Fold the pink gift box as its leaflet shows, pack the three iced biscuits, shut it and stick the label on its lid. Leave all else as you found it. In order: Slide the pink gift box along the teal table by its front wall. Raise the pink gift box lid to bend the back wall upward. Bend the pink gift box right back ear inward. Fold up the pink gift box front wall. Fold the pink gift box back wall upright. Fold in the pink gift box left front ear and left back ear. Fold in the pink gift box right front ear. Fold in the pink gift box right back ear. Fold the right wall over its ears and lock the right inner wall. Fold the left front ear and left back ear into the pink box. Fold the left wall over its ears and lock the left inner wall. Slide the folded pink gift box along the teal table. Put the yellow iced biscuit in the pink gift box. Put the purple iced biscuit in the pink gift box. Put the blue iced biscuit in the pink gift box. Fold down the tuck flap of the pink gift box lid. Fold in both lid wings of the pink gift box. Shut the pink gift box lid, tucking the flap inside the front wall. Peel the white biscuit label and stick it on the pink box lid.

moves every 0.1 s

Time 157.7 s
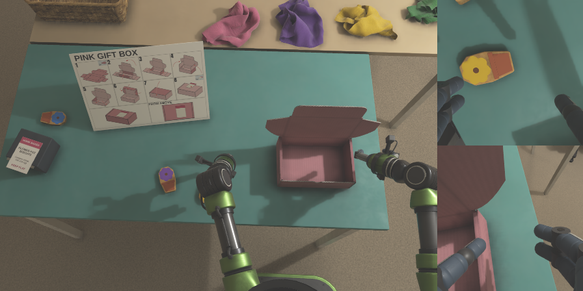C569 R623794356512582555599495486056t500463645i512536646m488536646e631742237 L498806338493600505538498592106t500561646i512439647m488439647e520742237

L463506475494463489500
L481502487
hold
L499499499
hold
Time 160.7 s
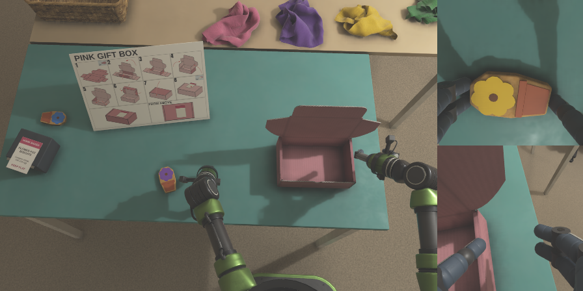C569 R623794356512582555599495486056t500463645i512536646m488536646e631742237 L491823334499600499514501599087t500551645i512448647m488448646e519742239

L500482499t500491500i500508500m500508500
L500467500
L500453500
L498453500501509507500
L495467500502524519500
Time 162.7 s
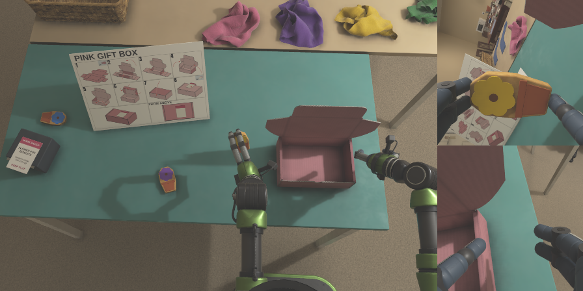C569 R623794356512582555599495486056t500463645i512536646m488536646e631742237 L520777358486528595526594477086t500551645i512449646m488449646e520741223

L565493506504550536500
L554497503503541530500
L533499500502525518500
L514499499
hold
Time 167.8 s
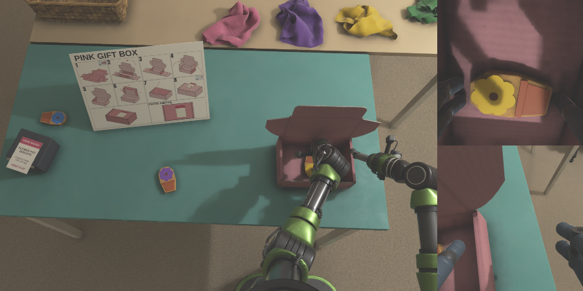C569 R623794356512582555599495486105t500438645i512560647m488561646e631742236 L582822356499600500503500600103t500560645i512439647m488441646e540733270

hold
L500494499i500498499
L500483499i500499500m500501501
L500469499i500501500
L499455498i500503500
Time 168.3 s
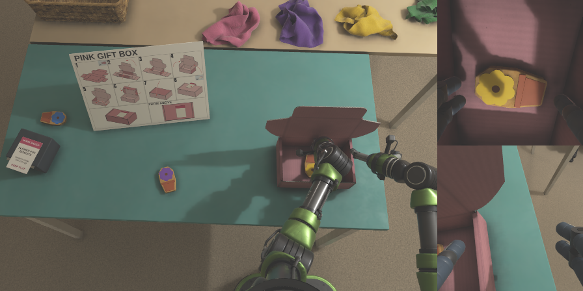C569 R623794356512582555599495486105t500438645i512561647m488561646e631742236 L582816356499600500503500600104t500560645i512437646m488441647e539734268

L499446494i500504500
L499441488i500503501
L499439484503500498500
L496438485508500495500
L494437486513500491500i500501500
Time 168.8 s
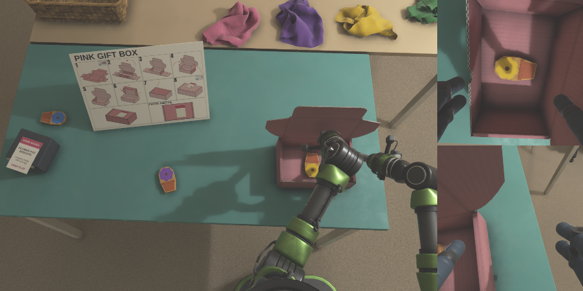C569 R623794356512582555599495486105t500438645i512561647m488561646e631742236 L581790352503600506502494600103t500560645i512440647m488441647e534738259

L491435486516500490500
L491446487514500491500
L494466491
hold
hold
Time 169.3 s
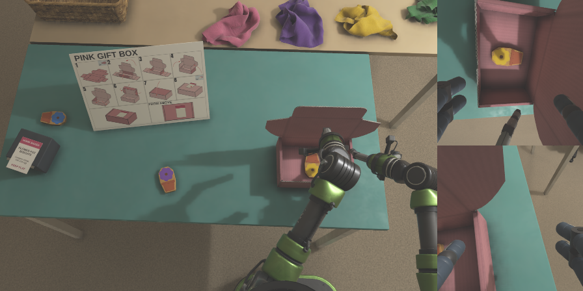C569 R623794356512582555599495486105t500438645i512561647m488561646e631742236 L579774348512597520501479598102t500560645i512441647m488441647e527741248

hold
hold
hold
hold
hold
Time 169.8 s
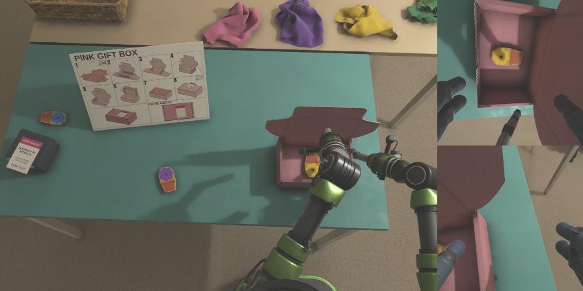C569 R623794356512582555599495486105t500438645i512561647m488561646e631742236 L579774348512597520501480598102t500560645i512441647m488441647e527741248

hold
R500499499
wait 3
B500501500
B500506499
L499499499 B500512498
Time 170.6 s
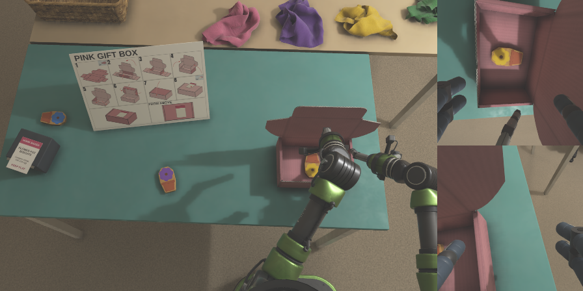C569 R623794356512582555599495486105t500438645i512561647m488561646e630742236 L579774348512597520501480598102t500560645i512441647m488441647e527741248

B500519496
B500525495
B499531494
B499537493
B499542491
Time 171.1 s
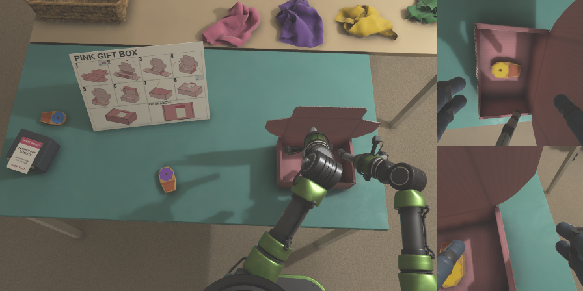C569 R611794356513582555599495484105t500438645i512561647m488561646e616742236 L567774349512597520503480598102t500560645i512441647m488441647e513741249

B500547490
B500552489
B500557489
B499561488
B499564487
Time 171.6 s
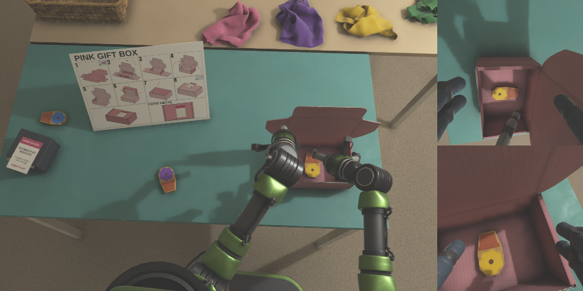C569 R589794355515582555598495480105t500438645i512561647m488561646e589742235 L545774350513597519507480598102t500560645i512441647m488441647e487741253

B500568486
B500570486
B500572485
B499573485
B499575485
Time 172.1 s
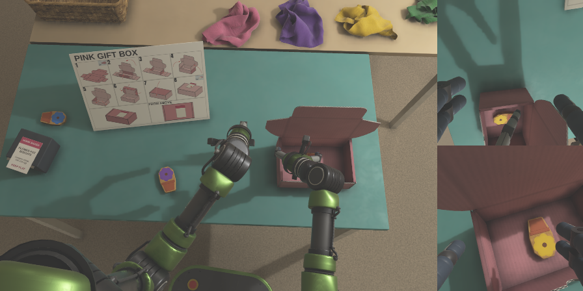C569 R560794356518582554597495475105t500438645i512561647m488561646e554742236 L515774353514597519512480597102t500560645i512441647m488441647e452741259

B499575485
B500575485
B500574485
B500573485
B500570485
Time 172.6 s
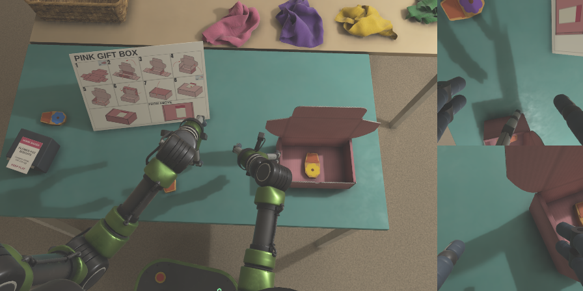C569 R528794358521582553595495470105t500438645i512561647m488561646e516742239 L483774358515597518518480596102t500560645i512441647m488441647e416741268

B500568486
B499565487
B499562488
B499558488
B500554489
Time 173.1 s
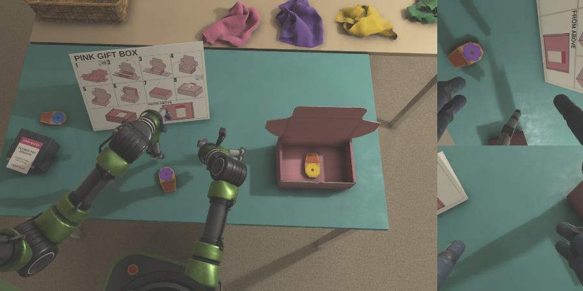C569 R501794362524582552594495465105t500438645i512561647m488561646e484742243 L457774363516597517522480595102t500560645i512441647m488441647e385741276

B500549490
B500544491
B499538492
B499532494
B499526495
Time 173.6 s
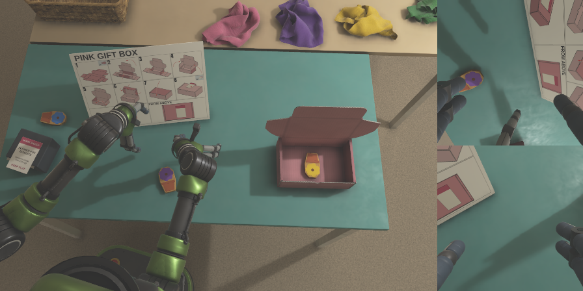C569 R484794365525582551592495462105t500438645i512561647m488561646e463742247 L439774368517597516525480595102t500560645i512441647m488441647e365741283

B500520496
B500514497
B500508498
hold
hold
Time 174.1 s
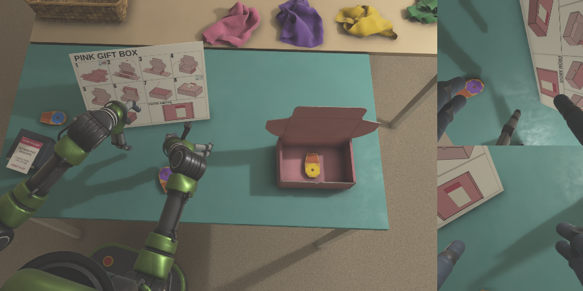C569 R479794366526582550592495461105t500438645i512561647m488561646e456742248 L434774369517597516526480594102t500560645i512441647m488441647e359741285

hold
hold
hold
hold
R491509486493512507500
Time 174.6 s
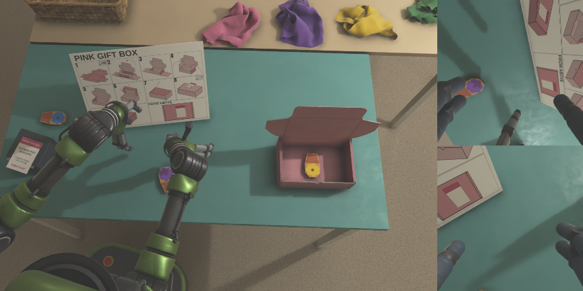C569 R479794366526582551592495461105t500438645i512561647m488561646e456742248 L435774369517597516526480594102t500560645i512441647m488441647e359741285

R483518473485524513500
R475524464481534518500
R471522464481537519500
R468519467483538520500
R465516471485538520500
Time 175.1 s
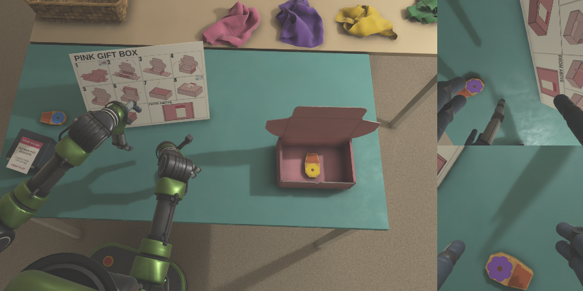C569 R470803352520596518567500426105t500438645i512561647m488561646e455742244 L435774369517597516526480594102t500560645i512441647m488441647e359741285

R462513475488538520500
R462510479490537519500
R473505486494526513500
R485502493497514507500
R495500497
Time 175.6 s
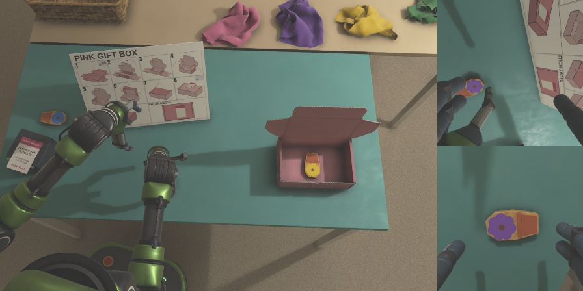C569 R457807344501600500528500404105t500438645i512561647m488561646e455742241 L435774369517597516526480594102t500560645i512441647m488441647e359741285

hold
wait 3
R500500499
R501500499
hold
hold
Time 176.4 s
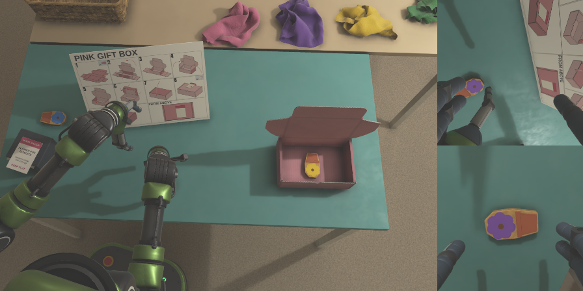C569 R457807344500600500527500404105t500438645i512561647m488561646e455742241 L435774369517597516526480594102t500560645i512441647m488441647e359741285

hold
R499523499500501500500
R499543499
R499548498500501500500
R500534499
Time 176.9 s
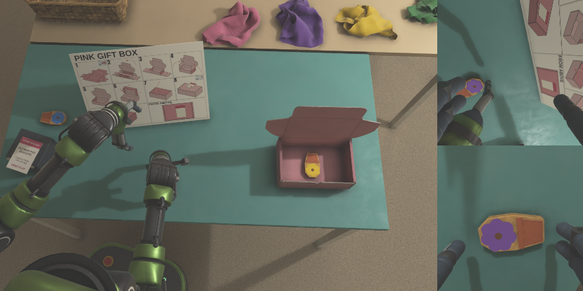C569 R457818344500600499526499404105t500438645i512561647m488561646e455742243 L435774369517597516526480594102t500560645i512441647m488441647e359741285

R500518499
hold
hold
hold
Rt500504500i500496500m500495500 Lt500502500i500498500m500498500
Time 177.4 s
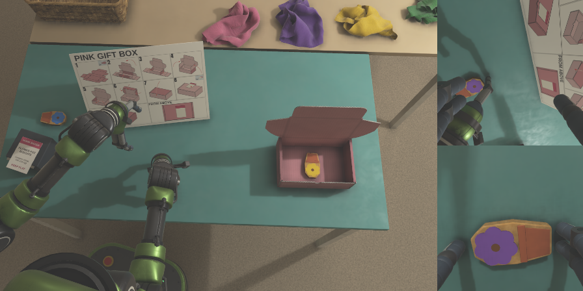C569 R457823344500600500526500403105t500438645i512561647m488561646e455742244 L435774369517597516526480594102t500560645i512441647m488441647e359741285

Rt500505500i500495500
Rt500505500i500495500m500494500
Rt500505500i500495500m500494500
Rt500505500i500495500m500494500
Rt500505500i500495500m500494500
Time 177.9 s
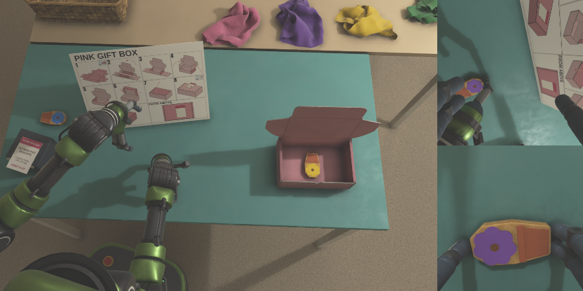C569 R457823344500600500526500403091t500445645i512554646m488553646e455742244 L435774369517597516526480594105t500562645i512440647m488439647e359741285

Rt500505500i500495500m500494500
Rt500501500i500495500m500499500
Ri500499500
Rt500505501i500497501m500496501
Rt500509501i500495501m500493501
Rt500510500i500494500m500492500
R500497499i500493500m500492500 L501498500499498498500
R500488499 L507491507494488485500
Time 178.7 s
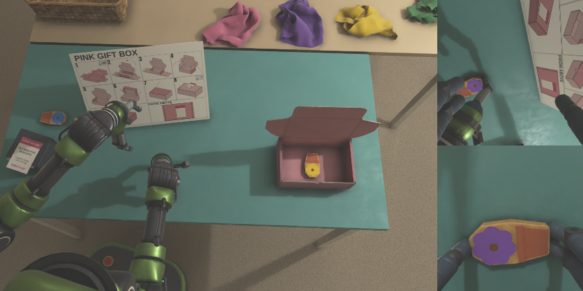C569 R457822344500600500526500403086t500448645i512551647m488551646e455742244 L435773369518597516524480595105t500562645i512440647m488439647e359741285

R500475500 L515483515487477471500
R499460500 L518473524483469460500
R499450495 L518467529481466456500
R497457468 L513460534481465455500
R495472442 L509455538481465455500
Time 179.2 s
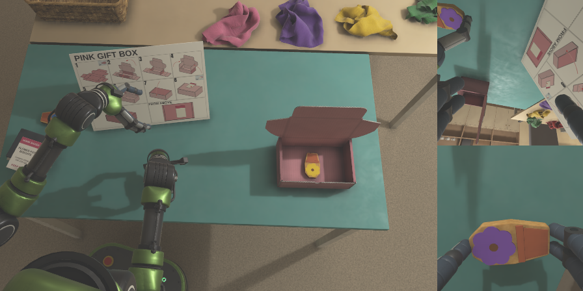C569 R456806339500600500526500403086t500448645i512551647m488551646e455742238 L443761381564575513474506596106t500562645i512440647m488439647e361740290

R495488444 L502450543481465455500
R497495466 L496448546481465455500
L487447550481466455500
L480448553481467455500
L472450553481468456500
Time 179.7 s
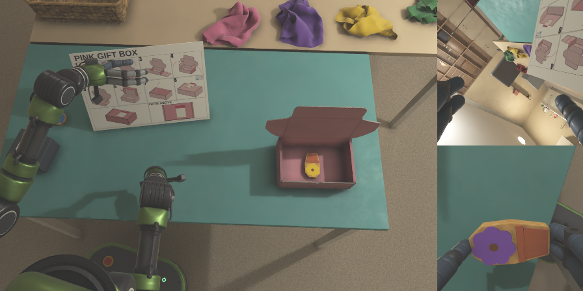C569 R456804328500600500526500403086t500448645i512551647m488551646e454740225 L440738402588529538452557567106t500562645i512440647m488439647e361739296

L465452551481469457500
L458456548481469458500
L453458547482470458500
L447463545482471459500
L443469544482472459500
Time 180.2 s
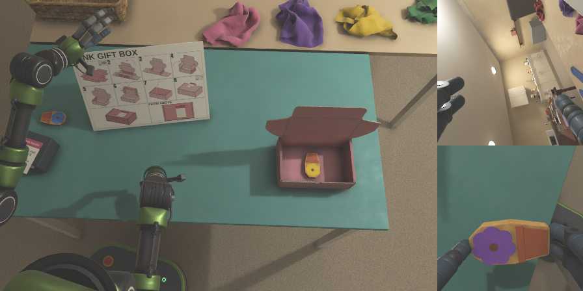C569 R456804328500600500526500403086t500448645i512551647m488551646e454740225 L421719424569493572480594528106t500562645i512440647m488439647e359738302

L438476542480472459500
L435483540479472458500
L431491536478472458500
L433497531479474460500
L452500520485481472500
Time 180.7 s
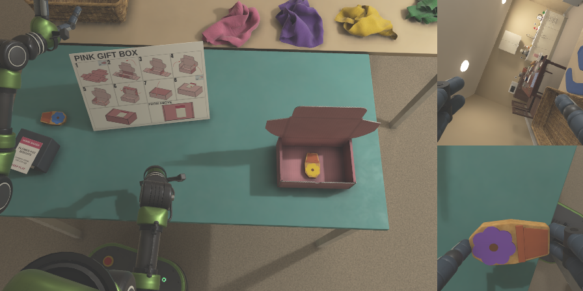C569 R456804328500600500526500403086t500448645i512551647m488551646e454740225 L392714441528489595534594501106t500562645i512440647m488439647e356736308

L475501509
hold
hold
hold
hold
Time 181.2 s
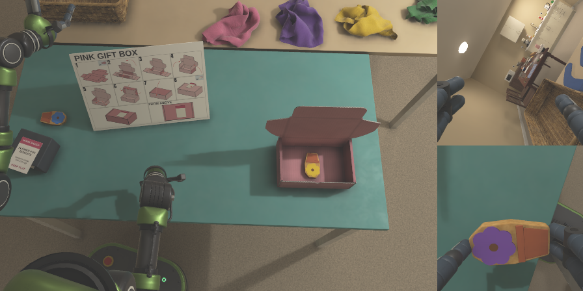C569 R456804328500600500526500403086t500448645i512551647m488551647e454740225 L388714443522491597541591499106t500562645i512440647m488439647e355735310

hold
L500498499
hold
L501498498
hold
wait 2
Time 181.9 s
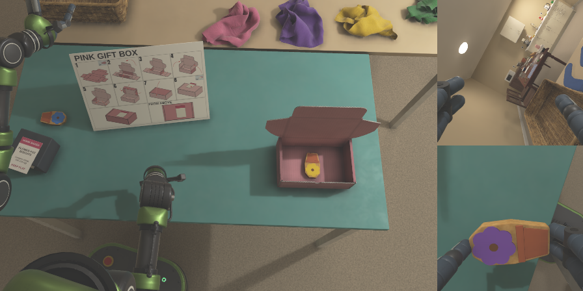C569 R456804328500600500526500403086t500448645i512551647m488551646e454740225 L388714442522491597541591499106t500562645i512440647m488439647e355735310

hold
L476507507491491486500
L453517514482482472500
L438531516474476463500
L439543512471476463500
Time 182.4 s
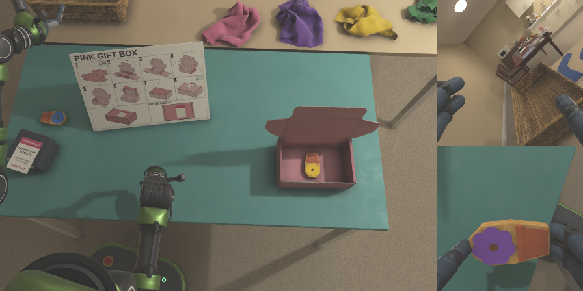C569 R456804328500600500526500403086t500448645i512551647m488551646e454740225 L373721447502508600567574492106t500562645i512440647m488439647e353735312

L447554505470477467500
L455561499469479471500
L464567491469481475500
L471570485468484479500
L478571478469487483500
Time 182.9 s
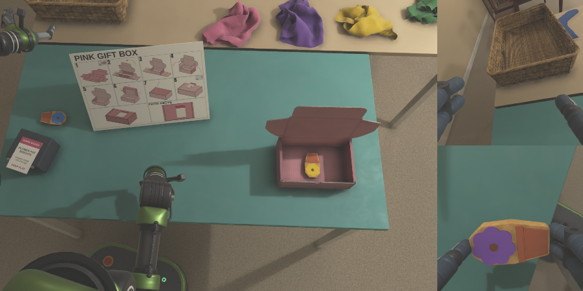C569 R456804328500600500526500403086t500448645i512551647m488551646e454740225 L355750445487554583593537491106t500562645i512440647m488439647e349733315

L483571474469489486500
L488571468470491488500
L490569464470492490500
L493566458470493491500
L495563454469493492500
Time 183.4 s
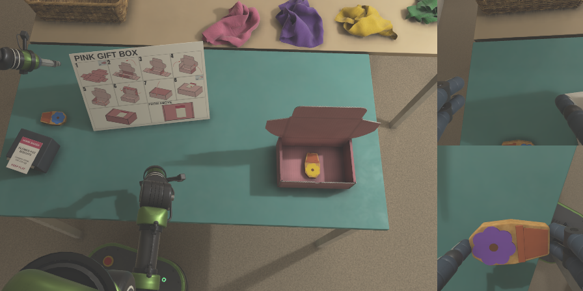C569 R455804328500600500526500403086t500448645i512551647m488551646e454740225 L350781430490586550598516492106t500562645i512440647m488439647e346732317

L497560449469494492500
L498557445469494492500
L498552441469494492500
L499545441470494493500
L500530457478496495500
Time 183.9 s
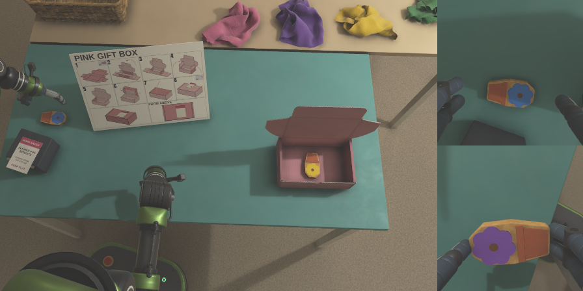C569 R455804328500600500526500403086t500448645i512551647m488551646e454740225 L350805405499600506600501497106t500562645i512440647m488439647e344732318

hold
L500503493
hold
hold
L501522498
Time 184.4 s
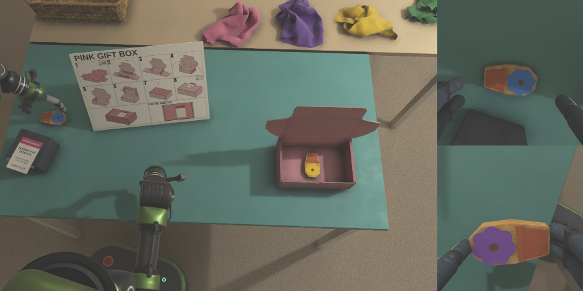C569 R455804328500600500526500403086t500448645i512551647m488551646e454740225 L350807402500600500600500498106t500562645i512440647m488439647e344732318

L501543498
L501548497500501500500
L500534498
L500517499
hold
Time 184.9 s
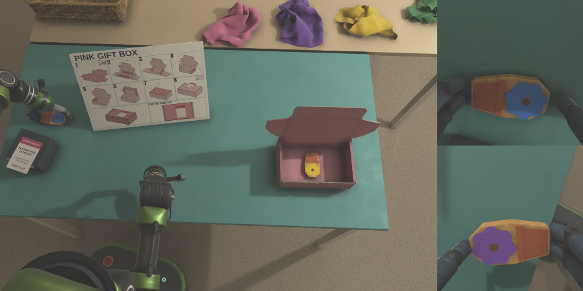C569 R455804328500600500526500403086t500448645i512551647m488551646e454740225 L350822401500600500600500497106t500562645i512440647m488439647e343728325

hold
hold
hold
L500499499t500495500i500504500m500503500
Li500505500m500504500
Lt500494500
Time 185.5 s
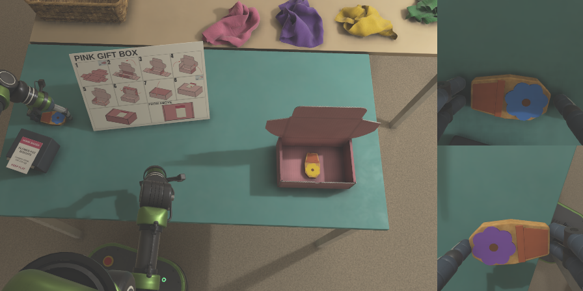C569 R455804328500600500526500403086t500448645i512551647m488551647e454740225 L350822401500600500600500497100t500559645i512442647m488441647e343728325

Lt500494500i500505500m500504500
Lt500494500i500505500m500504500
Lt500494500i500505500m500504500
Lt500494500i500505500m500504500
Lt500499500i500501500m500504500
Lt500499500m500500499
Lt500495500i500504500m500502500
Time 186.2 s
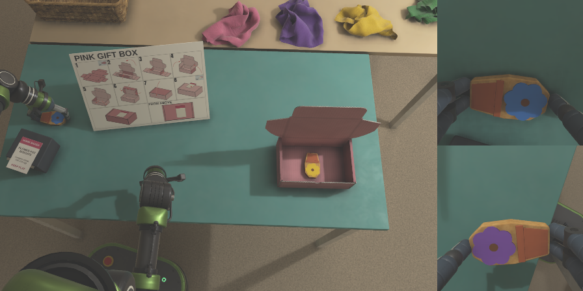C569 R455804328500600500526500403086t500448645i512551647m488551646e454740225 L350822401500600500600500497088t500552645i512447647m488447647e343728325

Lt500490500i500506500m500504500
Li500507501m500506501
R502499500501498498500 L500497499t500490501i500508501m500507501
R514497505503485487500 L500488499i500509501m500508501
R528494511505471474500 L500475499t500491500i500509500
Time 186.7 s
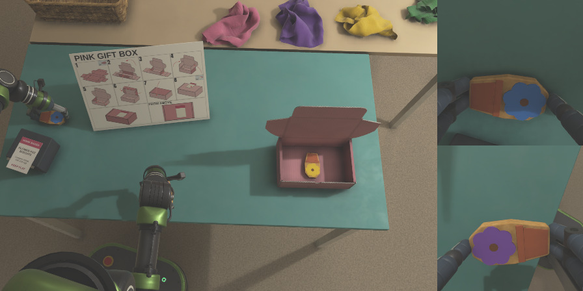C569 R458804329508600502534499406086t500448645i512551647m488551646e454740225 L350820401500600500600500497086t500550646i512448647m488447647e343728324

R536489518507460464500 L500459499
R536485523508455460500 L502451498502502501500
R532480527507454459500 L510466497513515504500
R526476530507454459500 L520487494526530508500
R519473533506454459500 L529500491535542511500
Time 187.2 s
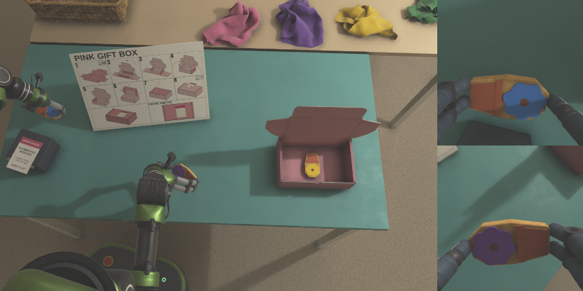C569 R473796341551579533578472444086t500448645i512551647m488551646e454740226 L354808401496598518597508477086t500550645i512448647m488447647e346734312

R512471534506453460500 L534499487537547512500
R503470534505453460500 L538491482537549513500
R496470533504453460500 L540485476536550513500
R487470531504453459500 L542478469535551513500
R480472529503453459500 L542474464534551514500
